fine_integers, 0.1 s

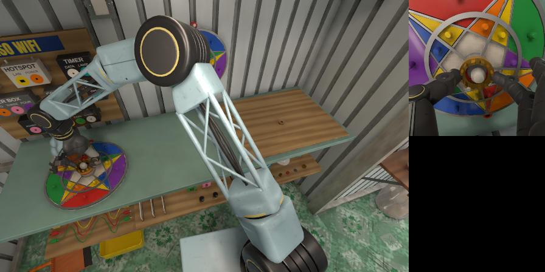R 535 595 65, 1 12 -99, 12 99 12, 49, tips 0 -38 175, 30 95 176, 0 35 178, -30 95 176. Base. Camera 17 189 723, 65 -13 -75, -19 -98 0
53489,59466,6493,-1927,-31281,-1866,4900,0,-3751,17512,3034,9485,17649,0,3478,17753,-3034,9473,17621,0,0,0

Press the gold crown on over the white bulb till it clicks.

53550,59723,6312,-1928,-31317,-1581,3429,0,-1325,16828,3034,9555,17588,0,-238,16447,-3034,9463,17628,0,0,0
